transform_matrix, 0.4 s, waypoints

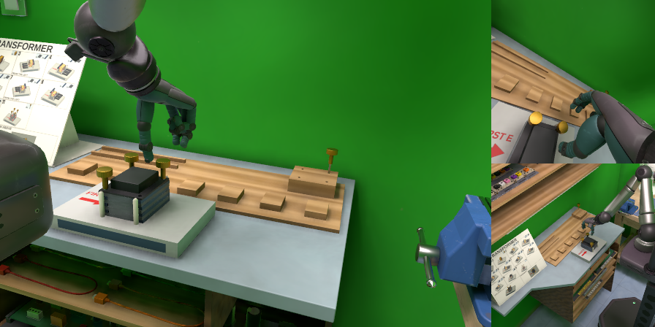R 490 -1 137, 8 -2 -100, 98 -19 9, 67, tips 15 6 124, 24 87 125, 6 88 125, -10 40 66, -22 39 59. Base. Camera -103 -341 361, 89 29 -34, 33 -94 6
matrix: 0.190 0.978 0.084 0.490 0.982 -0.189 -0.023 -0.001 -0.006 0.087 -0.996 0.137; gripper: 0.067; thumb: 0.015 0.006 0.124; index: 0.024 0.087 0.125; middle: 0.006 0.088 0.125; ring: -0.010 0.040 0.066; little: -0.022 0.039 0.059
base: 0.000 0.000 0.000

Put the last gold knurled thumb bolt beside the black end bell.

matrix: -0.096 0.994 0.047 0.553 0.995 0.096 0.006 -0.130 0.002 0.048 -0.999 0.137; index: 0.024 0.088 0.125; little: -0.022 0.040 0.059
